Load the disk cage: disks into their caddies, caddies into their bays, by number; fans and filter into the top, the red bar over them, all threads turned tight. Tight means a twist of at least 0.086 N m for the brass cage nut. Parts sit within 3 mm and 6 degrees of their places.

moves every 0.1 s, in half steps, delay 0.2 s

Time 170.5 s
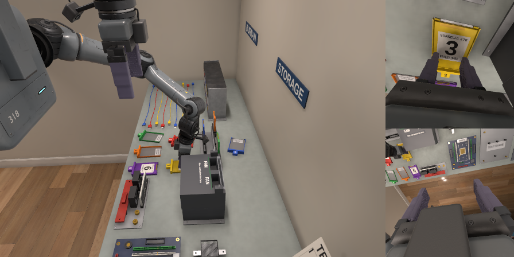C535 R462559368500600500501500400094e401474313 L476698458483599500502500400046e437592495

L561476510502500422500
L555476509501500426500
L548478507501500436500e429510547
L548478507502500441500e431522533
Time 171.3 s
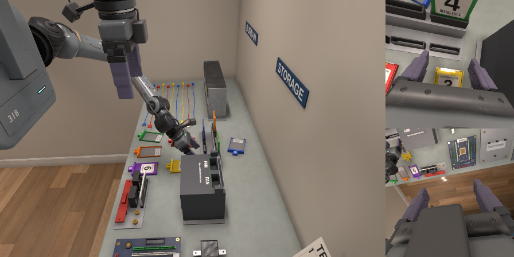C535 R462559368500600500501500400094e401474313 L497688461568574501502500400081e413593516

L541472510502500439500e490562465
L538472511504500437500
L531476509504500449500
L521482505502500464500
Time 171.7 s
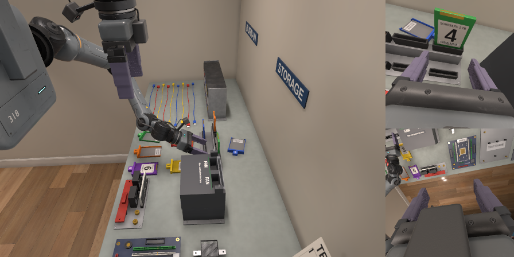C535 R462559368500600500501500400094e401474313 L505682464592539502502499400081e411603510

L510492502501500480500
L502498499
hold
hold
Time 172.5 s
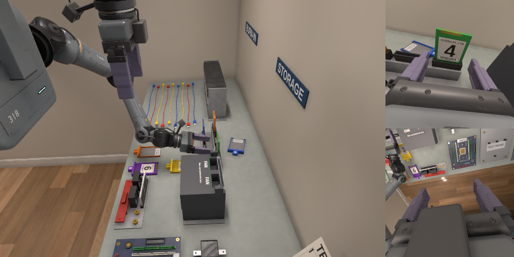C535 R462559368500600500501500400094e401474313 L509680464597523502502500400081e412609504

L535506500
L523504499
L508502500500500502477
L502502500
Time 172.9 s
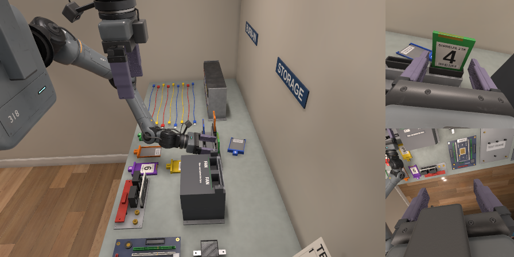C535 R462559368500600500501500400094e401474313 L516681464597523502502500400081e415610501

hold
L500500500
hold
hold
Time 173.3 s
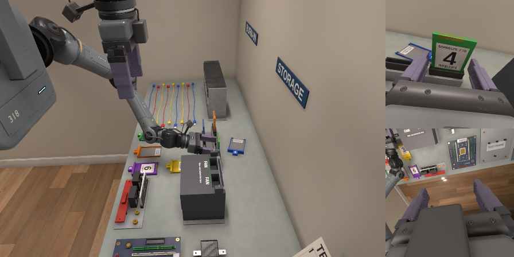C535 R462559368500600500501500400094e401474313 L516681464597524502502499400069e415610501

L500498500
L500482500
L498464501
L492456506501500504500
L481462512504504511500
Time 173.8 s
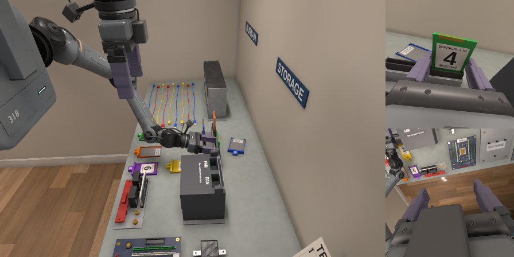C535 R462559368500600500501500400094e401474313 L516678464597524502502499400069e414608504

L459472525505510522500
L437482539506518534500
L414494552511530548500
L396506560518540556500
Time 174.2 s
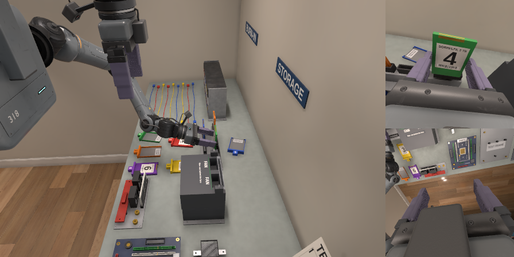C535 R462559368500600500501500400094e401474313 L510671468593536498497502400069e408594518

L384524567521540560500
L379538570522534563500
L380544574524522563500
L381548577525510561500
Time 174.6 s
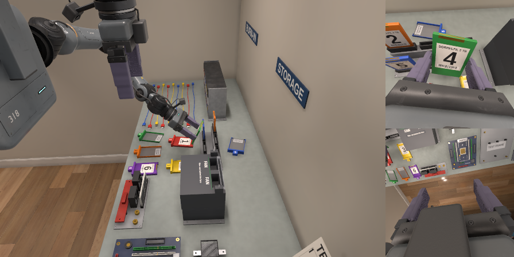C535 R462559368500600500501500400094e401474313 L487674482569571484468509406069e394572531

L381550577523496561500
L383548577521484560500e517494498
L385544578516476561500
L388542572513474560500
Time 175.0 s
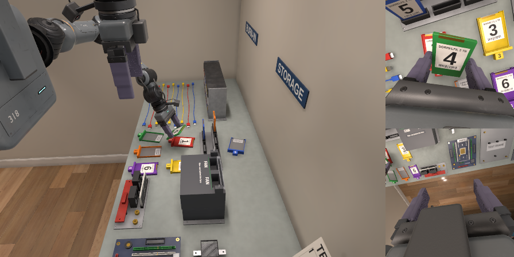C535 R462559368500600500501500400094e401474313 L461684498530595496460508409069e393568532

L399538561508478553500
L419532549504484544500
L447534533503490530500
L471538518502496517500
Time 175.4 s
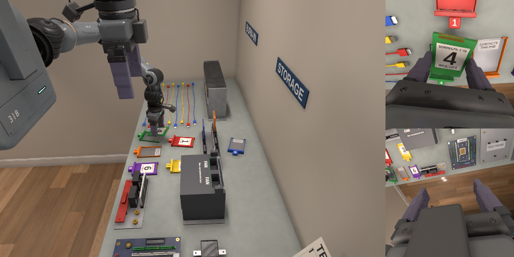C535 R462559368500600500501500400094e401474313 L438692512489599505474502404069e399571530

L486528507
L495512503500500502500
hold
hold
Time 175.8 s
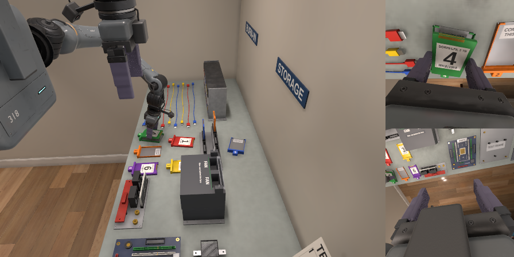C535 R462559368500600500501500400094e401474313 L433699516478597505476500403069e402575528

hold
L500506500
L500512502500498502500
L500514502
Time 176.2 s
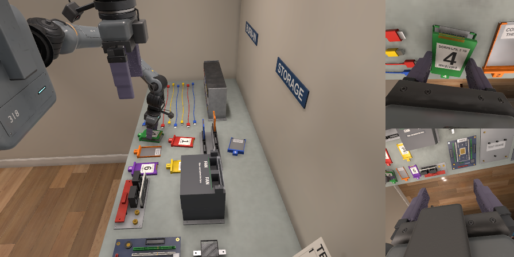C535 R462559368500600500501500400094e401474313 L432699516478597505477500403069e402575528

L500512500500500502500
L500508500
L500504500502500500510
L500502500502500500507
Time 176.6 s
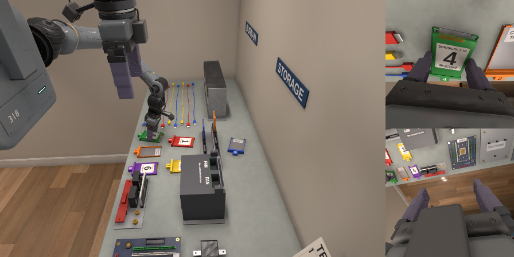C535 R462559368500600500501500400094e401474313 L432702516476597505477499403069e404577527

L500500500500500500500
hold
hold
hold
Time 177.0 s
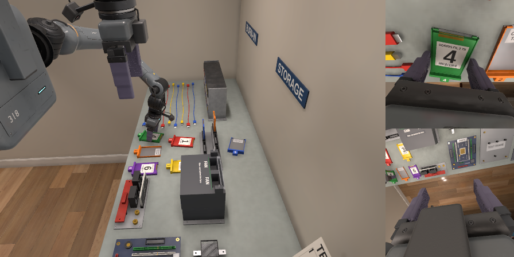C535 R462559368500600500501500400094e401474313 L432702516476597505477500403079e404577527

hold
L500498500
L498496500500500500468
L489496504500500498500
L482498506
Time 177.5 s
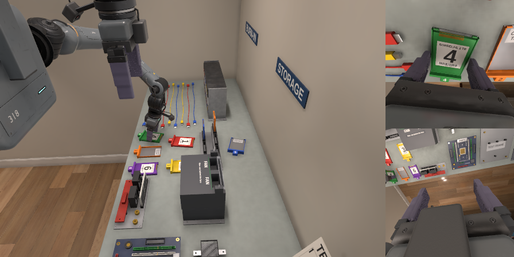C535 R462559368500600500501500400094e401474313 L432702516476597505477500403069e404577527

L485500505500500498500
hold
hold
hold
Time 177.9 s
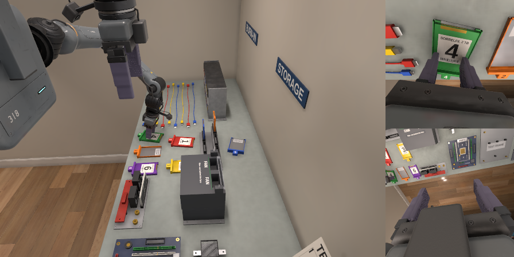C535 R462559368500600500501500400094e401474313 L430701517478597505477500403044e401576528

L498504500
L498508500
L499512498
L499516498
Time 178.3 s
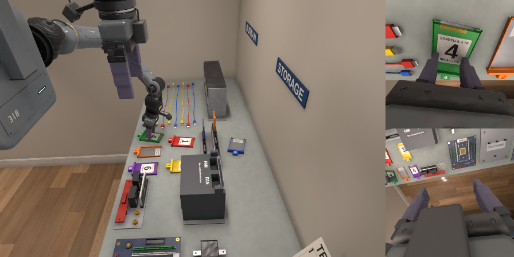C535 R462559368500600500501500400094e401474313 L429702517478597505477500403044e401576528

L499520496
L497524495
L497526495
hold
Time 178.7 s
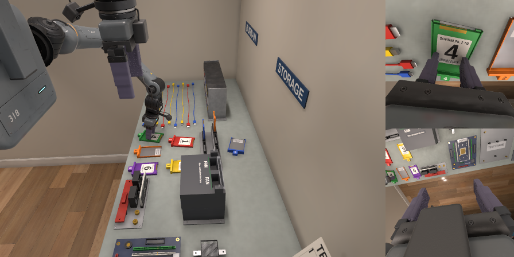C535 R462559368500600500501500400094e401474313 L429703517478597505477500403044e402577528

L497528495
L499502496
hold
hold
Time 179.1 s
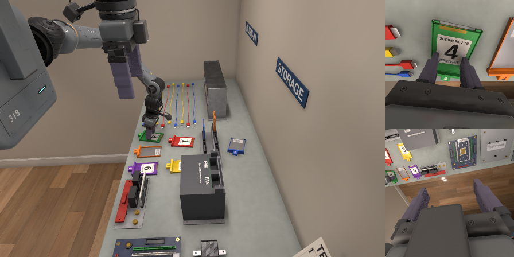C535 R462559368500600500501500400094e401474313 L430703517478597505477500403044e401577528

R500500500 L500502500500500500500
hold
L500498500
L500484502
L505468503499500496537
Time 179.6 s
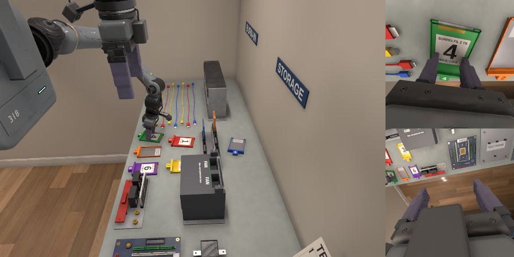C535 R462559368500600500501500400094e401474313 L429703516478597505477500403044e401577528

L522458503500498484500
L544456498501496469500
L574448493500492449500
L599438488498490430500
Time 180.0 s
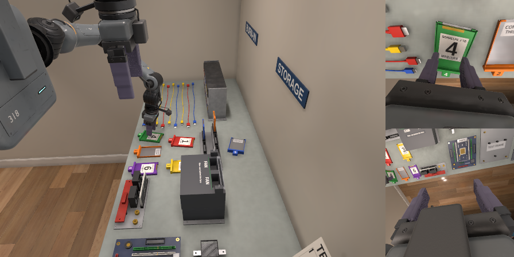C535 R462559368500600500501500400094e401474313 L434694516490599505479503402044e395570531

L609432489496490421500
L616428488495490417500
L622432488493490416500
L626442488491490418500
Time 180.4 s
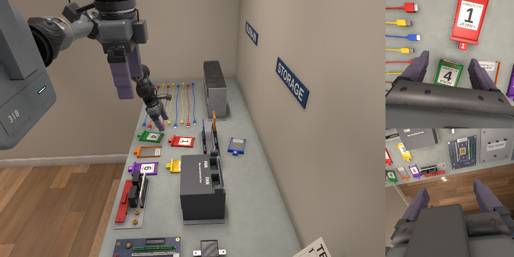C535 R462559368500600500501500400094e401474313 L458680514544590504490509401081e381561535

L631460492492492422500
L633480492491494426500e578592473
L625502492492496437500
L611516491495498450500
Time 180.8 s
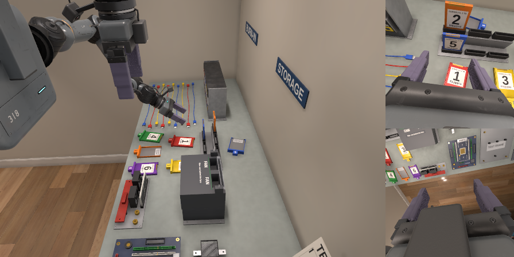C535 R462559368500600500501500400094e401474313 L486671512586551503501504400081e389573532

L582522493496500464500
L559520493497500477500
L535512498499500485500
L515506497499500494500
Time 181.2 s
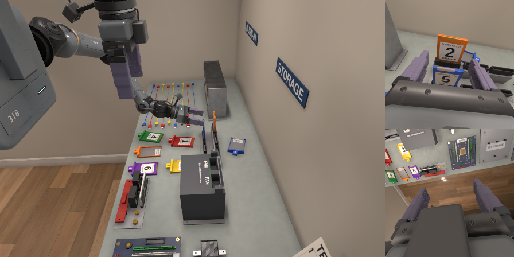C535 R462559368500600500501500400094e401474313 L505674511597525502502500400081e403592521

L502504500
hold
hold
L515506499
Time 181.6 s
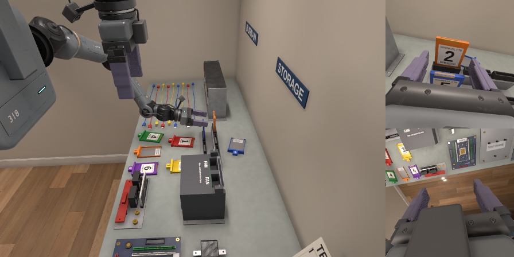C535 R462559368500600500501500400094e401474313 L507675510597523502502500400081e404595519

L529510501
L539510499
L537510500
L522508501
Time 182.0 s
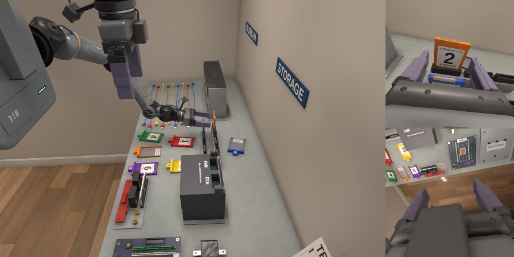C535 R462559368500600500501500400094e401474313 L512677510597523502502500400081e407597517

L508502500500500500477
L502500500
hold
hold
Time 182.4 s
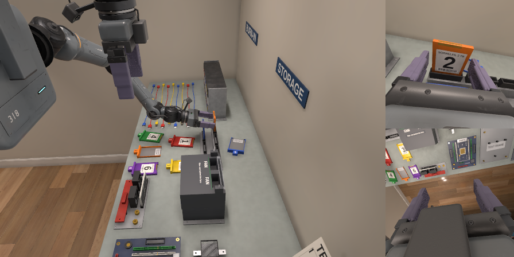C535 R462559368500600500501500400094e401474313 L515678511597523502502500400075e408599515

hold
hold
L500496500
L500480500
L500462500
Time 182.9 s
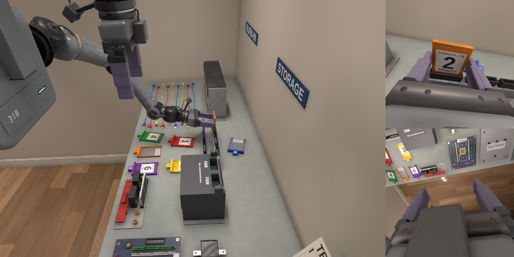C535 R462559368500600500501500400094e401474313 L515677510597523502502500400069e408598515

L500442500
L496432499500500502500e485442538
L484438496498500510500
L467452490499500522500
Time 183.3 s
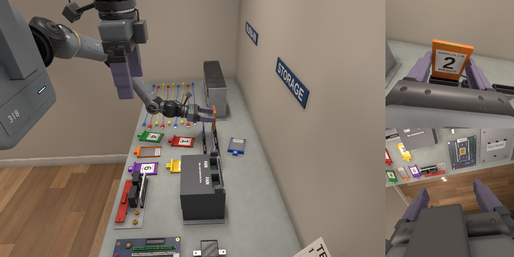C535 R462559368500600500501500400094e401474313 L515666510597523502502500400069e406589522

L441462480500500537500
L421470471499500549500
L401498465496502559500
L386530461497502567500
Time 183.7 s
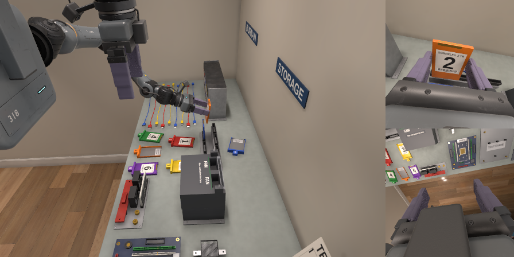C535 R462559368500600500501500400094e402474313 L503657506588547503503500400069e394571531

L380556460498502571500
L380574461497500573500
L380584461498500571500
L379586463498500569500
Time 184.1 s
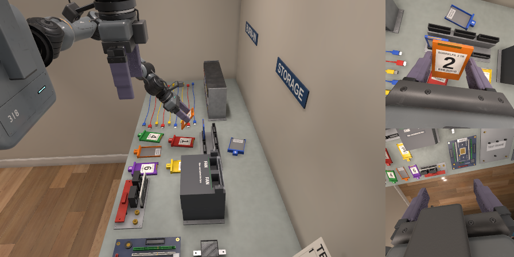C535 R462559368500600500501500400094e401474313 L477667498554584500502499400069e389564534

L381584464500500570500e573536476
L385578465498500569500e581540470
L397570468498498561500e574542466
L412562473500498551500
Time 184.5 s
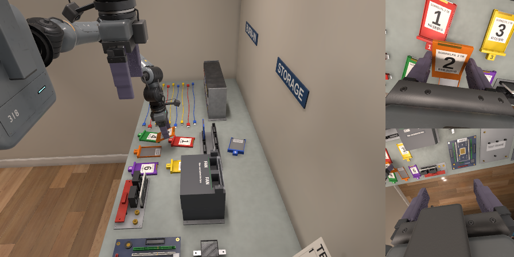C535 R462559368500600500501500400094e401474313 L452685490506600499502499400069e402571529

L441556480500500535500
L470548489500500518500
L484532496500500508500
L496514499
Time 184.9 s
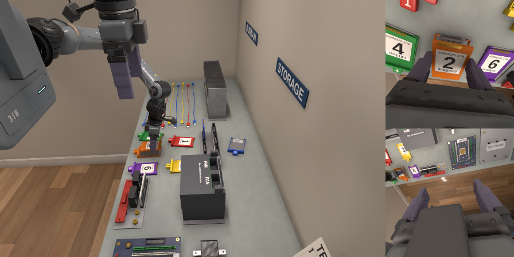C535 R462559368500600500501500400094e401474313 L438697486479598499502500400069e412579523

hold
L500500500
hold
hold
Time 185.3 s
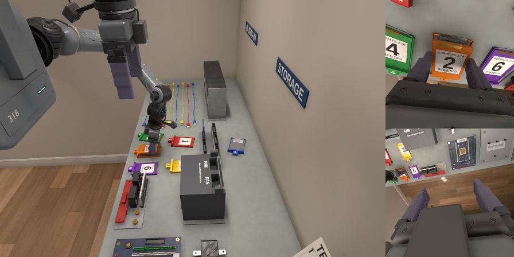C535 R462559368500600500501500400094e401474313 L437699485478597499502500400069e413581522

L500506502
L500512502
L500514502
L500512500
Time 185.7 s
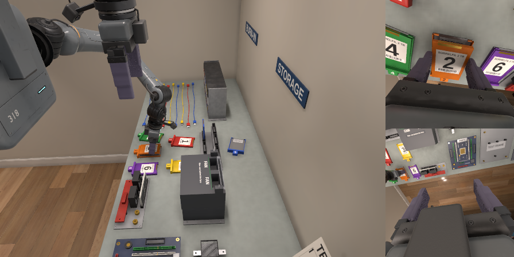C535 R462559368500600500501500400094e401474313 L437700486478597499502500400069e413581521

L500510500
L500506500500500500510
L500500500500500500507
hold
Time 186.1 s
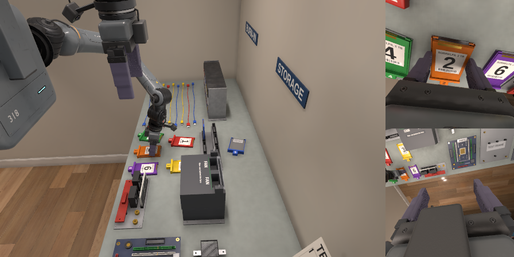C535 R462559368500600500501500400094e401474313 L437702486478598499502500400069e413582521

hold
hold
L500498500
L496496501500500500468
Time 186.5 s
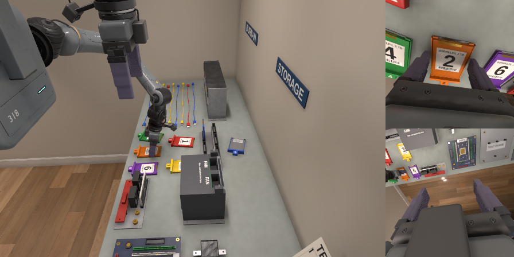C535 R462559368500600500501500400094e401474313 L437702486478598499502500400076e413582521

L478496499
L459498499
L466500498
hold
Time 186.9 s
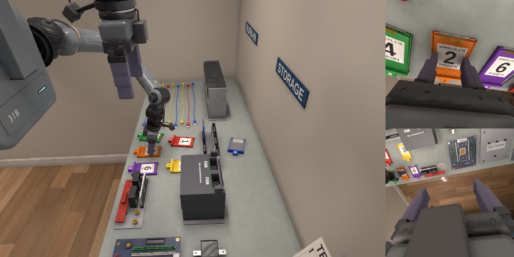C535 R462559368500600500501500400094e401474313 L433701486478597499502500400044e411581523

hold
hold
L500504500
L500508500
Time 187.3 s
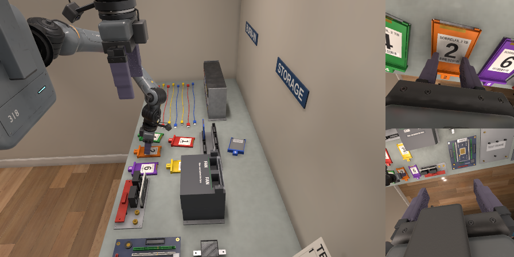C535 R462559368500600500501500400094e401474313 L431701486478598499502500400044e410581523

L498512500
L498516500
L496520499
L497524497
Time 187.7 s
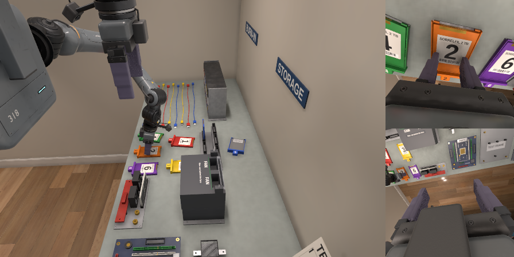C535 R462559368500600500501500400094e402474313 L431702486478598499502500400044e410582523

L495524497
L495526497
hold
L495524497
L496512499
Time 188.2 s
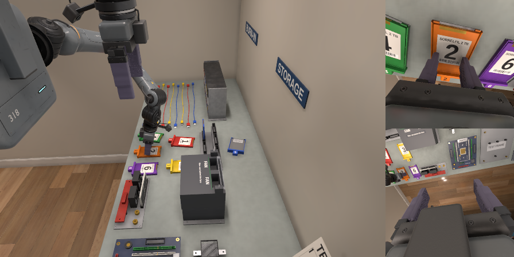C535 R462559368500600500501500400094e402474313 L431703486478598499502500400044e410582523

L498502500
R500500498 L499502496500500500500
hold
hold
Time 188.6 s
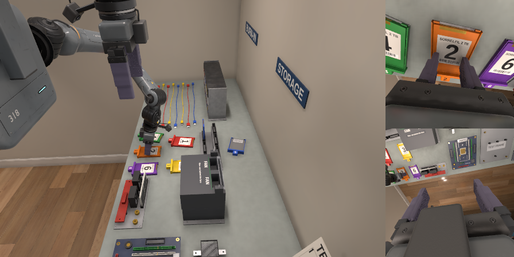C535 R462559368500600500501500400094e402474313 L431703486478598500502500400044e410582523

L499502496
hold
L499498498
L498484501
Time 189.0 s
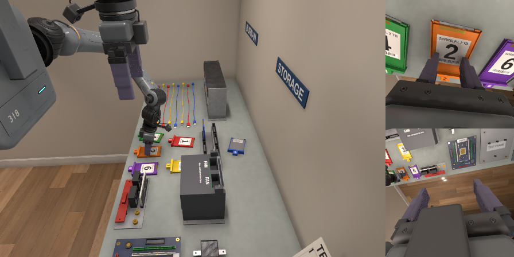C535 R462559368500600500501500400094e402474313 L431703485479598500502500400044e410582523

L503470503500500500537
L517470508500500492500
L534478514501500478500
L559490522501502459500
